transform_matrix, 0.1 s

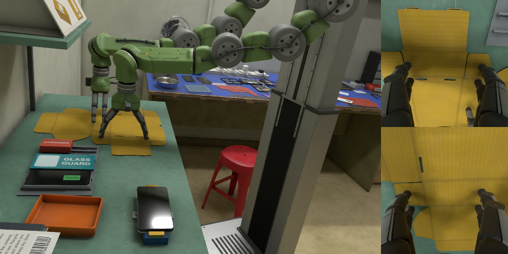R 630 -273 866, 0 0 -100, 22 98 0, 126, tips 18 -74 147, 18 74 147, -18 74 147, -18 -74 147. L 586 -74 865, 0 0 -100, 98 -22 0, 126, tips 18 74 146, 18 -74 147, -18 -74 147, -18 74 147. Base. Camera 869 925 1336, -44 -82 -38, -90 42 13
right matrix: -0.975 0.221 0.003 0.630 0.221 0.975 0.000 -0.273 -0.003 0.001 -1.000 0.866; gripper: 0.126; thumb: 0.018 -0.074 0.147; index: 0.018 0.074 0.147; middle: -0.018 0.074 0.147; ring: -0.018 -0.074 0.147
left matrix: 0.219 0.976 -0.001 0.586 0.976 -0.219 0.003 -0.074 0.003 -0.002 -1.000 0.865; gripper: 0.126; thumb: 0.018 0.074 0.146; index: 0.018 -0.074 0.147; middle: -0.018 -0.074 0.147; ring: -0.018 0.074 0.147
base: 0.000 0.000 0.000

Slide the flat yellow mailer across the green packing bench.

right matrix: -0.975 0.220 0.006 0.629 0.220 0.975 -0.001 -0.273 -0.006 0.000 -1.000 0.853
left matrix: 0.219 0.976 0.003 0.585 0.976 -0.219 0.000 -0.074 0.001 0.002 -1.000 0.853
